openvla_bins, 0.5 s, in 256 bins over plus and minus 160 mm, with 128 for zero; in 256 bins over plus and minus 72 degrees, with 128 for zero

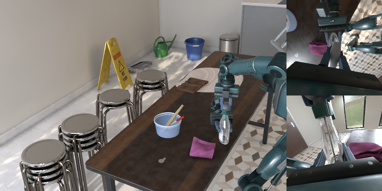R 411 171 1730, -2 53 -85, -100 4 4, 48. L 405 60 1686, 6 89 46, 94 10 -31, 26. Camera 1800, -5 -89 -45

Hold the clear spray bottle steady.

128 129 129 128 128 128 89 128 131 129 128 128 128 0
